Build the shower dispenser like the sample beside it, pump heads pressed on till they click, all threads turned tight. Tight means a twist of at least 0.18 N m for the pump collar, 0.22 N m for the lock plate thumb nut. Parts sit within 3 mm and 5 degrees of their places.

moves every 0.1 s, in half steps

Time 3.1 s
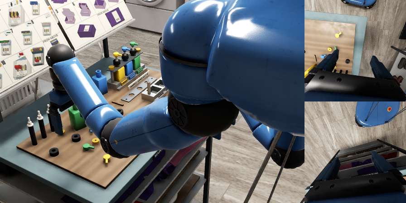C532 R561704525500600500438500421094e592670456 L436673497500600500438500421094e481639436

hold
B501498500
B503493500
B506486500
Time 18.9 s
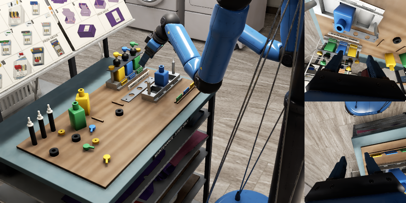C532 R566708651487599509444500417054e637669601 L488687632455586526456505410070e547666550

R400542445506492513500 L394500439496478480500
R422546457507494511500 L394502439496478482500
R454548474504498508500 L396504440494480481500
R480538489 L398504440494478481500
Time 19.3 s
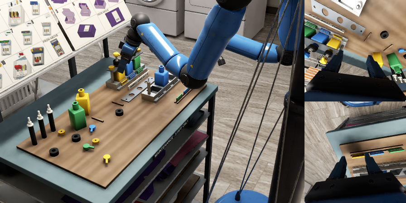C532 R550716642480597513448501415054e636670605 L468688621464592518470507405070e534662553

R494518498 L396504440493478483500
R498504499499498502500 L396506440492478485500
R500500500 L396508440492478485500
L398514440492478485500
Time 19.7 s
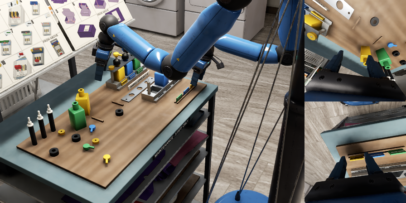C532 R549720641479597513448500414054e636670605 L442690606476597507489504401070e517654556

L399520443492478485500
L418528454493482489500
L451536471496488494500
L481532487
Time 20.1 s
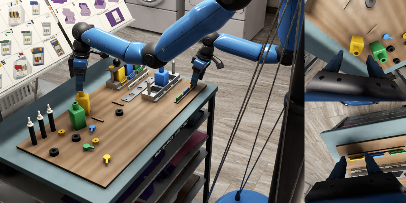C532 R548720641479597513448500414054e636670605 L424696596485599500503500400070e503643557

L497514497
L500500500499500502500
hold
hold
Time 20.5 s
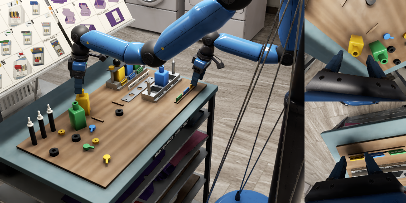C532 R549720641479597513448500414054e636670605 L424698595485599499503500400070e502642557

hold
hold
R498498499
hold
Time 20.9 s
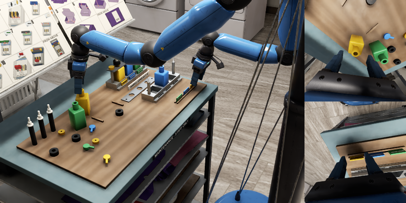C532 R548720641479597513448500414054e635670605 L424698595485599499503500400070e502642557

hold
hold
L502530501
L502560501
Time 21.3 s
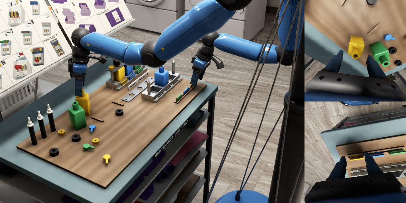C532 R548720641479597513448500414054e635670605 L424702596485599499503500400070e502642557

L502574501
L500572500
L500560500
L500542500
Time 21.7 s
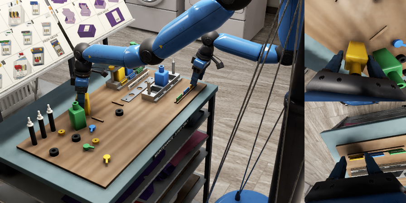C532 R548720641479597513448500414054e635670605 L424717596485599499503499400070e501640558

L500520500
hold
hold
L503500499500500500477
